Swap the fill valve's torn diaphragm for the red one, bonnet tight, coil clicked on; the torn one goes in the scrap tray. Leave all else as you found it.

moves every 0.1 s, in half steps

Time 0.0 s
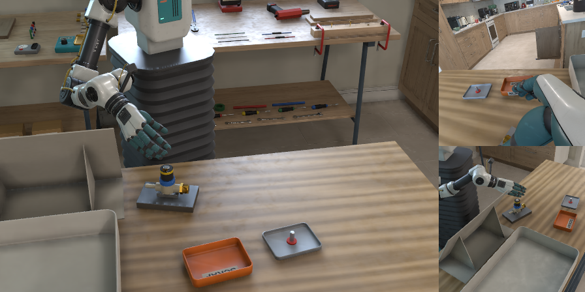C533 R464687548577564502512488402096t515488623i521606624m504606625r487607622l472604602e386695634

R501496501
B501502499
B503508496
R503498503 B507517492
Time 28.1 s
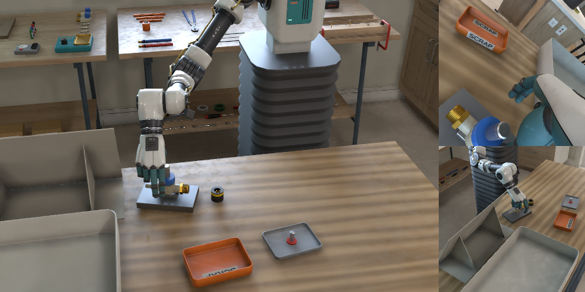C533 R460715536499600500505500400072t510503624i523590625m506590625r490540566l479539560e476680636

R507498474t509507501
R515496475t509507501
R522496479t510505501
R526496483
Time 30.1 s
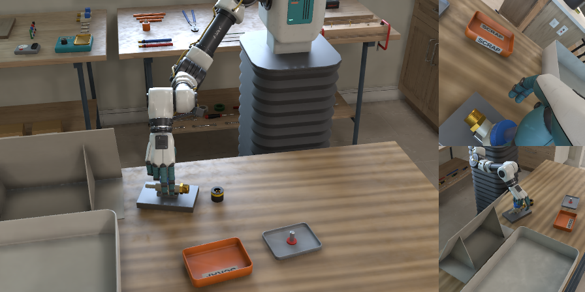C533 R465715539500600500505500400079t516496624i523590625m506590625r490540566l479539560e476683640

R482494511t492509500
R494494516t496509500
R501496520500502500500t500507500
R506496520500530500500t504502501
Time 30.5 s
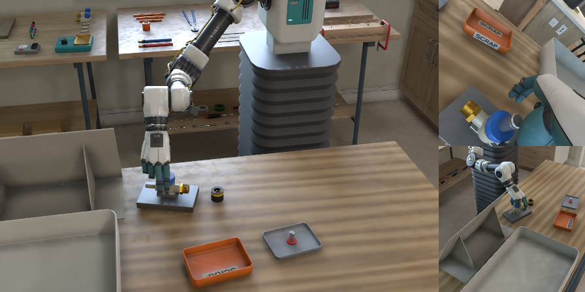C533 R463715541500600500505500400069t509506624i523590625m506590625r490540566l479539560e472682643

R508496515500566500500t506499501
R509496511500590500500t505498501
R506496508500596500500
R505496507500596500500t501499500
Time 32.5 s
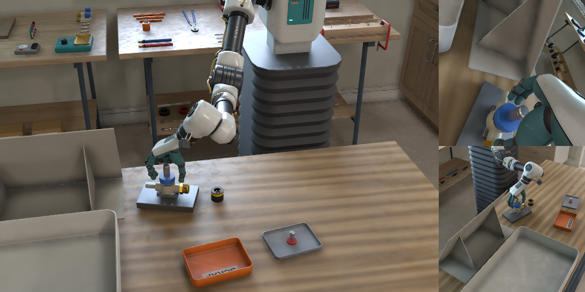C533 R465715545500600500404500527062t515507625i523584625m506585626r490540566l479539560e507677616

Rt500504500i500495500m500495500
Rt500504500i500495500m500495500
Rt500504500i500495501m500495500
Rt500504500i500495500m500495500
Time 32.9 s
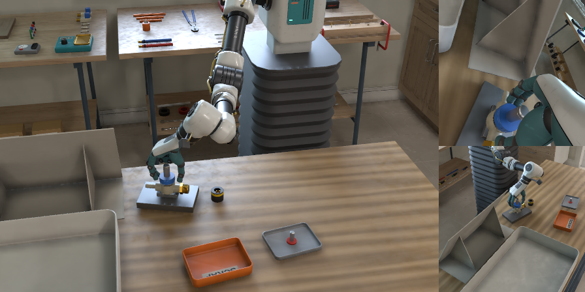C533 R465715545500600500404500527051t515512625i523577625m506578626r490540566l479539560e507677616

Rt500504500i500495500m500494500
Rt500504500i500494500m500494500
Rt500505500i501500500m500494500
Rt500505500i500501500m500500499
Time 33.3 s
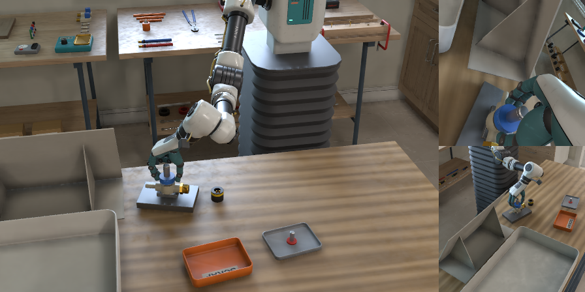C533 R464715545500600500404500527041t515517625i524573626m506573626r490540566l479539560e507677616

Rt500505500
Rt500501500i500499500m500498500
Rt501511498i500492499m500490498r500501498l500500499
Rt502523494i499486497m499484495r500500497l500500497
Rt503533489i498482495m499480493r500500497
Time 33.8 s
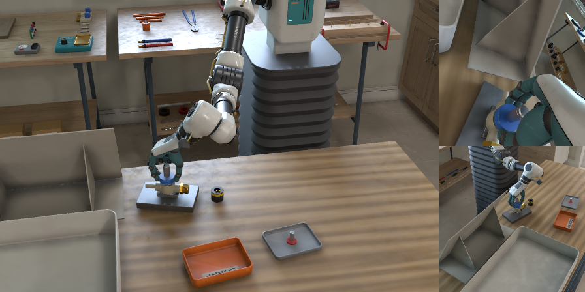C533 R464715545500600500404500527035t515521624i524572625m506571625r490540564l479539558e507677616

Rt503535487i498482495m499481492r500500497l501500497
R503494503500490500500r500500497
R503494503500466500500r500500497l501501498
R501494501500436500500t504535486i497481494m500480492r500500497l500501498
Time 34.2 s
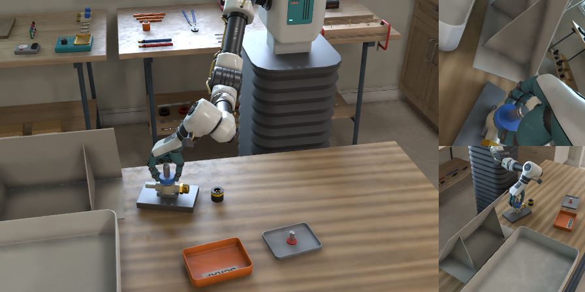C533 R464715545500600500401500514034t515522624i524571625m505571625r490540560l479540555e507679618

R501492501499410501500t503529490i497485496m500483494l500500498
R500492503499394501500t503529491i498485496r500501497l500500498
R500490503499388501500t502529491l500501498
R501490501500388500500m501484494
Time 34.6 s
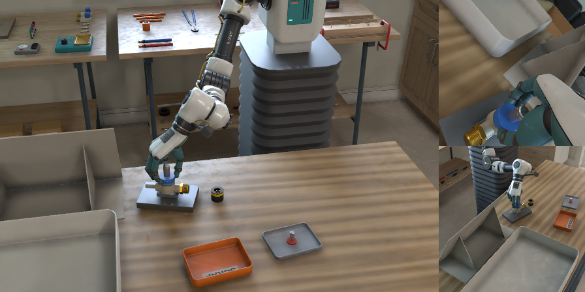C533 R464715545499600500414499448035t516522624i524571625m505571625r491541557l479540552e497690633

R501490501500386500500t502534488i498483495m501482493r499501499
R503492503500394500500t503538485i498481494m500480492l500501499
R502494504499410499500t503541483i497479494m499478491r499501499
R501494501499436499500r500501499
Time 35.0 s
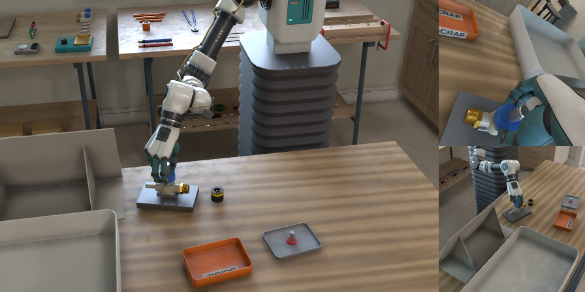C533 R465714545499600500464499407034t515522624i524571625m506571625r490542556l478541551e480688644

R500496503500466497500t504541483r500502499
Rt504539485i498480494m500479492
Rt503531490i498484496m500483494
R501496501500500500500t502529490i498486496m500484494
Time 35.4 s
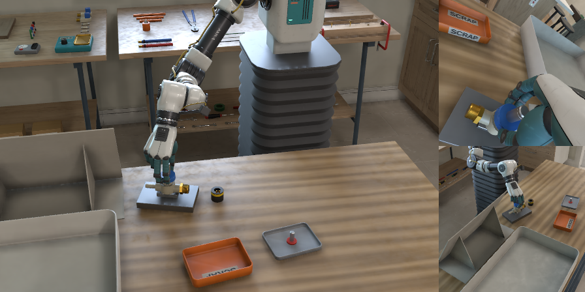C533 R465714545500600500472500404034t515522624i524571625m506571625r490543556l478542551e475686646

hold
hold
hold
hold
R501480501
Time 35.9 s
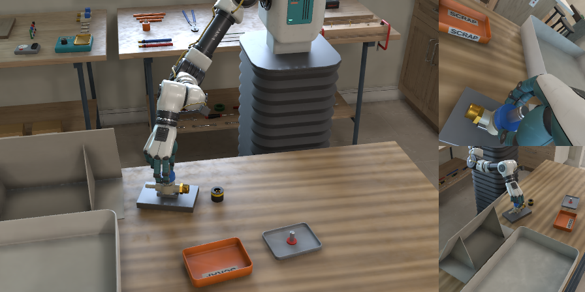C533 R465714545500600500473500404035t515522624i524571625m506571625r490543556l478542551e475686646

R503460500
R508438491499502501500
R519432477500504500500
R540456442500512500500
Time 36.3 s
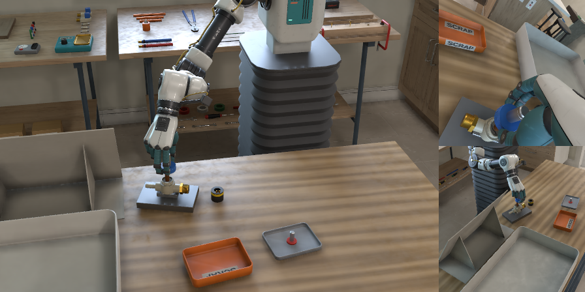C533 R466703542500600499471499404035t515522624i524571625m506571625r490543556l478542551e476684642

R560490408500518500500
R575520392501520501500t503532490i498484496m500483494
R574532394500518503500t503536487i497482495m500481493
R558556420499514504500t504540484i497480494m500479491
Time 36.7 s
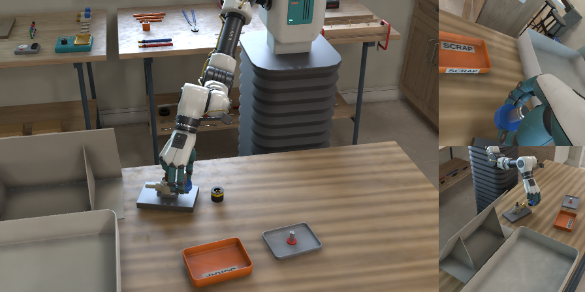C533 R479707522500600500459500409034t515522624i524571625m506571625r490543556l478542551e500682622

R540582447497510503500t504541483i497479494m499478491
R519604477
R505606494
R500590503
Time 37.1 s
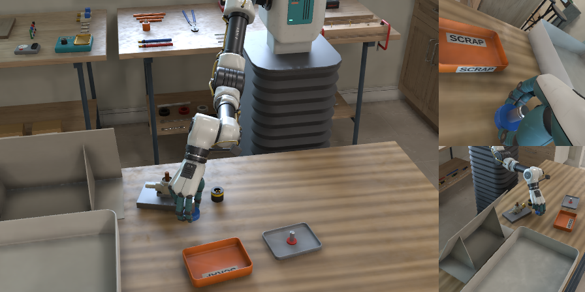C533 R482726517499600500456500410034t515522624i523571625m505571625r490543556l478542551e509680618

R502562504
R503532503
Rt503534488i498482495m500481493
Rt502529491i498485496m501484494
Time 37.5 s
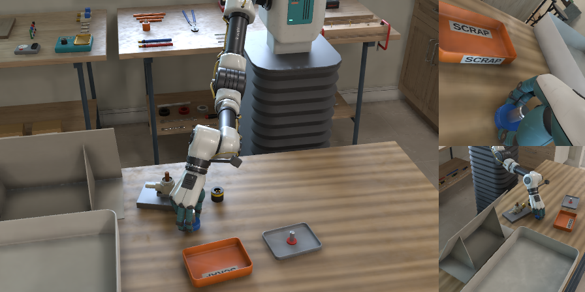C533 R482733517499600499456499410034t515522624i524571625m505571625r490543556l478542551e510680618

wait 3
Rt502523494i499489497m499488496
Rt500508499i499496499m500496499
Rt500499500i500501500m500501500
R502498504t500497500i500503500m501503500
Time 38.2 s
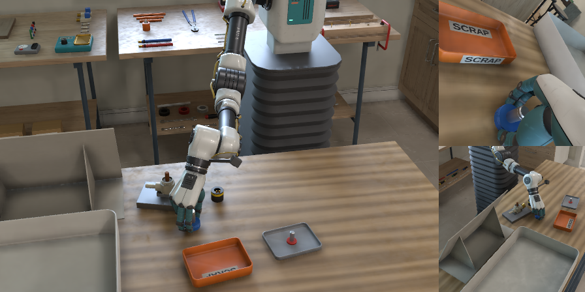C533 R482732517499600499456499410037t515520624i524572625m506572626r490543556l478542551e510680618

Rt500495500i500505500m500505500
Rt500492500i500508500m500508500r500498504l500500503
Ri500505500m500507500r500499503l500499503
Ri500501500m500505499r500498506l501498506
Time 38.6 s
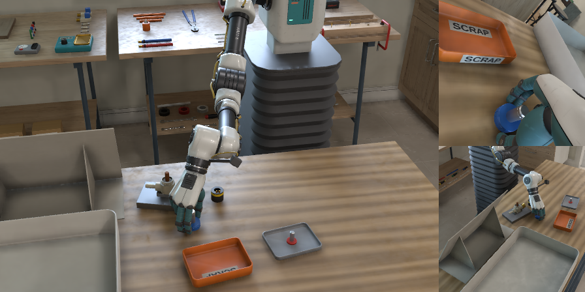C533 R482733517499600499456499410051t515514624i524580625m507580625r490542559l478541553e510680618

R503494503r500499504l500499503
R503482503m500499500r500500504l500500503
R501460501t500499501m500498501r500500502l500500502
R501428501t500502500r500500502
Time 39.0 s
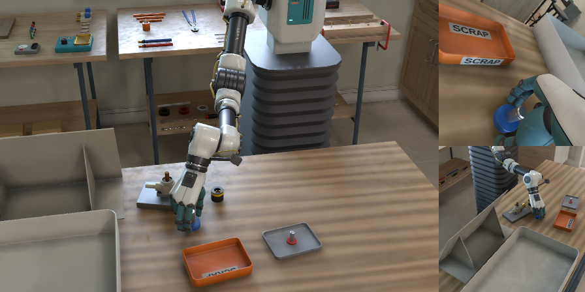C533 R482730517499600500456499410053t515512624i524579625m507580625r490541564l478540558e509680618

R500402503t500503500m500498500r500500502
R499392507500494503500r500500502l501500501
R495396514499484507500r500499501
R487420529498466514500r500499501
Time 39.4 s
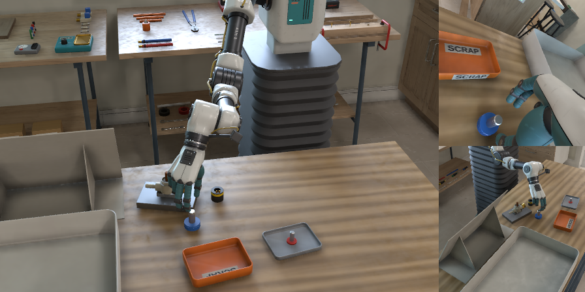C533 R482712518497600499460498408050t515514624i524579625m507579625r490541566l479540559e507680619

R481450545496448519500l500499501
R473476556497434524500
R468488561495426528500
R467496562494422530500
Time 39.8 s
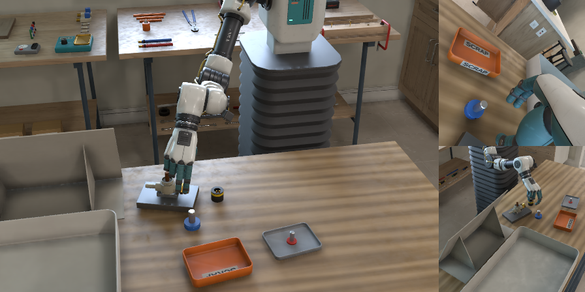C533 R476705527483598492499492400049t515515624i524579625m507579625r490540566l479539560e494686629

R469498564494420530500
R469496564493422529500
R469496564493424529500
R470496559494428527500
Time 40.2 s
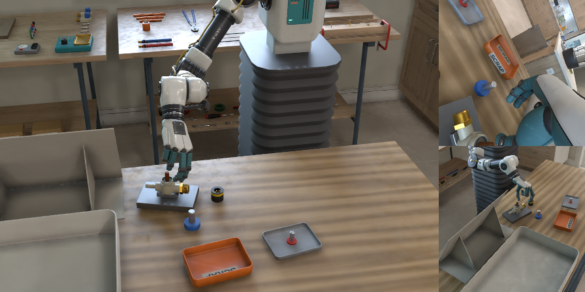C533 R470705538471593476549493413049t515515624i524579625m507579625r490540566l479539560e473684645

R472498553495434523500
R479496540496450516500
R484496529498466511500
R492496514499482507500
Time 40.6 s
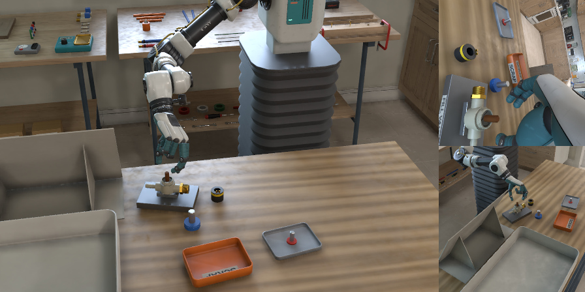C533 R465705546470588463577499436049t515515624i524579625m507579625r490540566l479539560e457672656

hold
hold
hold
hold
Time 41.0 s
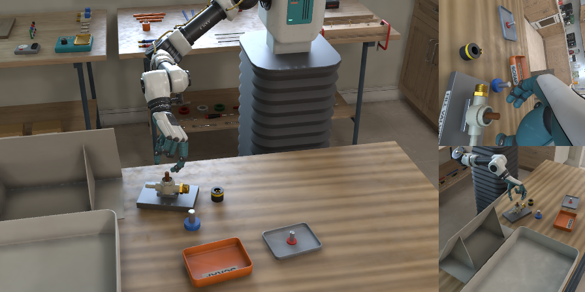C533 R465705546470588462579501439049t515515624i524579625m507579625r490540566l479539560e456671656

R500512500t500511500i500490500m500490500
R500528500t501511499i500495500m500495499r500500499l500500499
R500538500500500497500t500503500i500497500m500497500r500501500l500501500
R500534500t500502500i500496500m500496500r500501500
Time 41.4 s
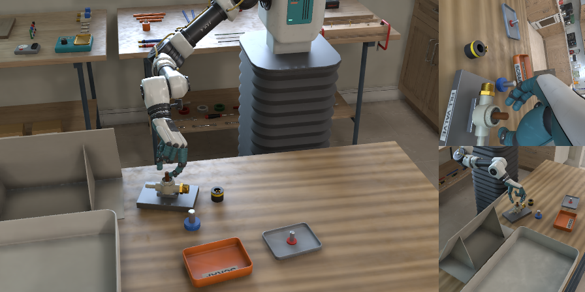C533 R464710546471588462579500439035t515523624i524573625m507573625r490540566l478539559e458674656

R501522501t500508498i499494499m500495499r500500499l501500500
Rt502527492i498486497m499487496r500500497l501500498
Rt500503500i500497500m500498500r500499500l500499500
Rt501510497i500493498m500493498r500500499l500500499
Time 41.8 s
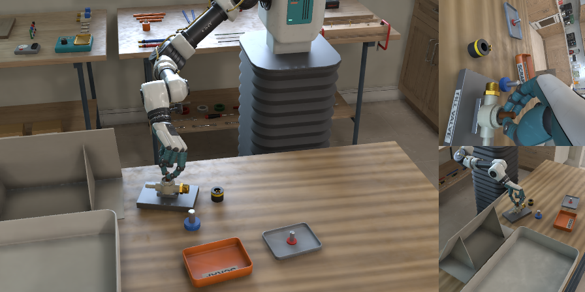C533 R464713546471588462579499439013t516536621i523563624m506564624r490540565l479539559e459675656

Rt499485504i501506501m500505502r500500502l500500501
Rt499491503i501503501m500502502
Rt499496503i501501502m500499502
R503496500t500504501
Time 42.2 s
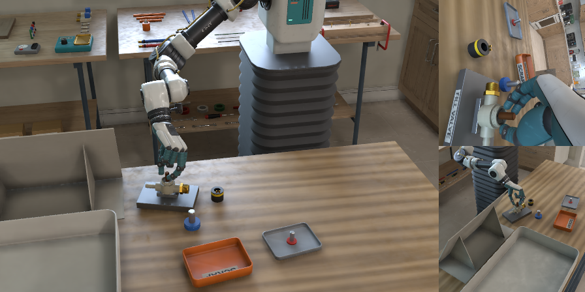C533 R464713546471588462579499439019t515530624i524565625m506564625r490540566l479539559e459675656

Rt500506500i500496500m500495500
Rt500506500i500494500m500495500
R501496501t500505500i500495500m500495500
Rt500505500i500495500m500495500
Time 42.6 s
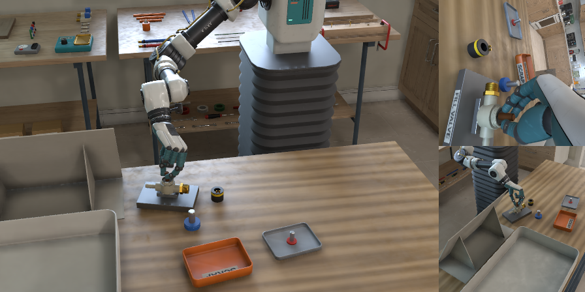C533 R464713546471588462579499439008t515536625i524559626m506558626r490540566l479539559e459676656

Rt500501500i500494500m500499500
Rt500502499i499497499m500499499
Rt500507497m500496498r500500499
Rt501513496i499497498m500494498r500500497l500500497
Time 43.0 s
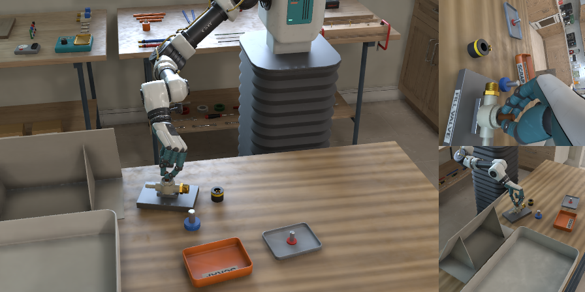C533 R464713546471588462579499439005t515537624i524557625m506557625r490540566l479539559e459675656

Ri499496498l501500497
Rt501510497i499495498r500500497
R501488501r500500497l501501498
R501478501m499494497r500500497l500500498
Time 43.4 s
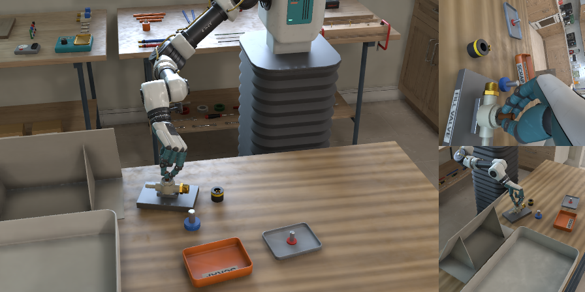C533 R464712546471588462579499438005t515538624i524557625m507557626r490540562l479540556e459675656

R501458499500502500500r500500497l500500498
R501440496500504500500r500500497l500500498
R501430484500512500500
R497432470501520501500m500495498r500501498l500501498
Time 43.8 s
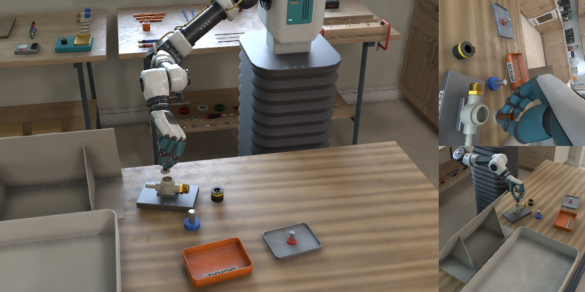C533 R464701544469588464576500435004t515538624i524557625m506557625r490540559l479540553e457672654

R497446465500524500500
R496460469500520500500
R498476482500512500500t501511496i499494498m500494497r499501499l500501499
R500486494499506501500
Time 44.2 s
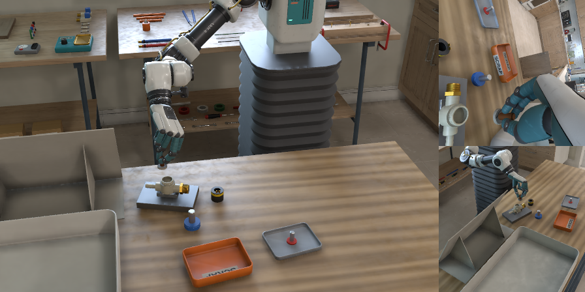C533 R463695538466588468568500426004t515538624i524557625m506557625r490541557l478541552e463675646

R501494501r500501499l500501499
Rr500501499
hold
B500500502
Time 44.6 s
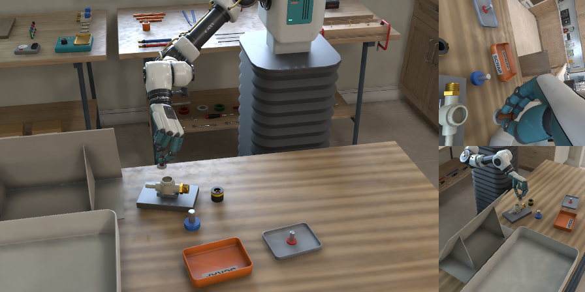C533 R463695539465588468567500426004t515538624i524557625m506557625r490542556l478542551e464675646

B501499512
Rt501512496r500501499 B504498529
Ri498494498 B506497546
R503498497501500501500t501513496 B508496559
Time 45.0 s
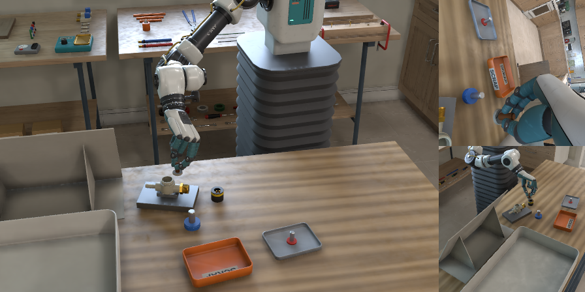C533 R477695528468588464574499433004t515538624i524557625m506557625r490543556l478542551e467675638

Rm499494497 B508496564
B508496561
B506497551
B504498536
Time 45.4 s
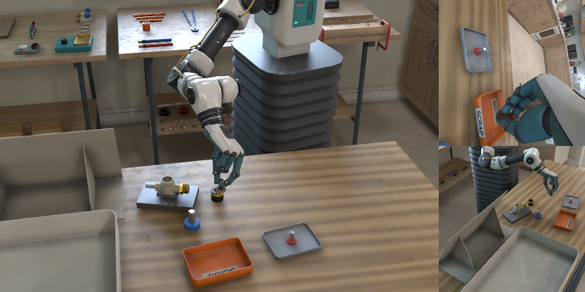C533 R504695512474588460584500446004t515538624i524557625m506557625r490543556l478542551e477675618

R500494506 B502499517
hold
hold
hold
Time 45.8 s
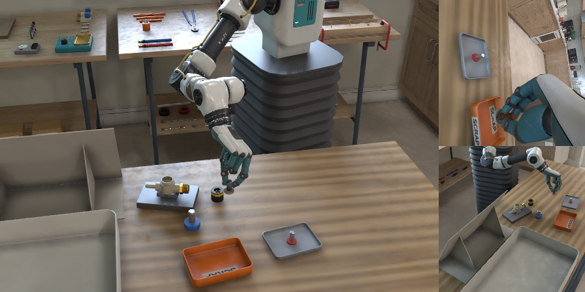C533 R507695511475588460585500447004t515538624i524557625m506557625r490543556l478542551e479675615

hold
hold
R502506486500510500500
R504518466500524500500
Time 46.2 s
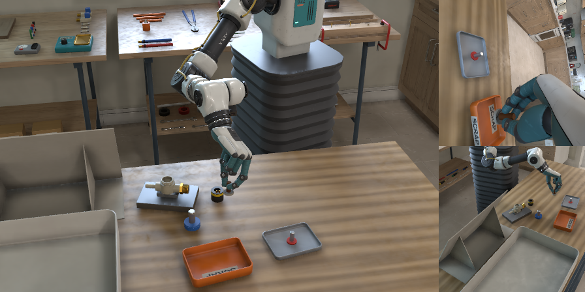C533 R506696509473588461583500444004t515538624i524557625m506557625r490543556l478542551e480676614

R507538433500544500500
R511552412500556500500t501513495i499493497m500493497
R515562410499558501500
R514562423499550501500i499493498
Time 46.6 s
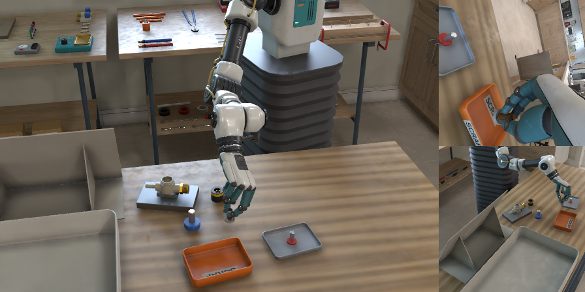C533 R507707494462589473559500419004t515538624i524557625m506557625r490543556l478542551e505681604

R511558447497536503500
R505550474497520503500
R503538494
R500518503
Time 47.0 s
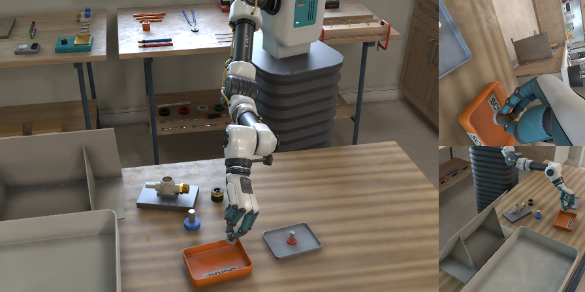C533 R508716488458588477549500413004t515538624i524557625m506557625r490543556l478542551e516678599

hold
hold
hold
R497506503502500491500
R494518503504500484500
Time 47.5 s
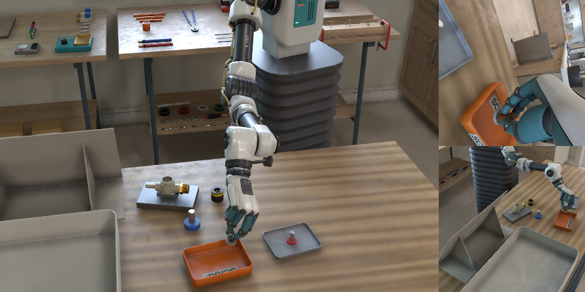C533 R508717489459589477549500413004t515538624i524557625m506557625r490543556l478542551e516678599

R492534503504500484500
R496544504501500490500
R500542503501500496500
R503532503
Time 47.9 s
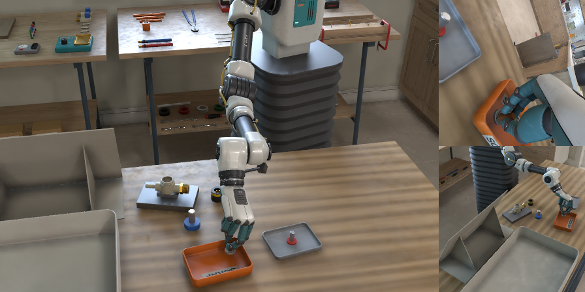C533 R507726489466592479548498413004t515538624i524557625m506557625r490543556l478542551e516677598

R503514503
hold
hold
R499496504
